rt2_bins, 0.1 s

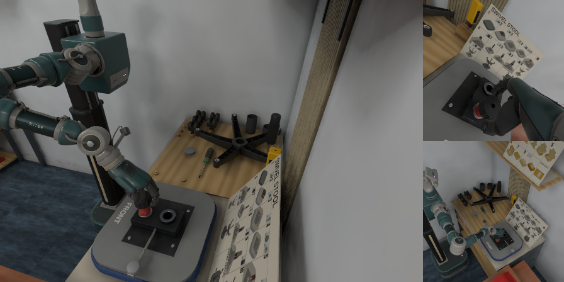R 424 -424 878, -1 -1 -100, 100 -6 -1, 67, tips 15 6 125, 23 88 126, 6 88 126, -10 41 64, -22 39 59. Base. Camera 741 -842 1429, -20 80 -57, 97 25 2

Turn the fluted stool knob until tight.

0 128 128 129 128 127 149 78 128 128 128 128 128 128 128 128 128 128 128 129 128 128 128 128 128 128
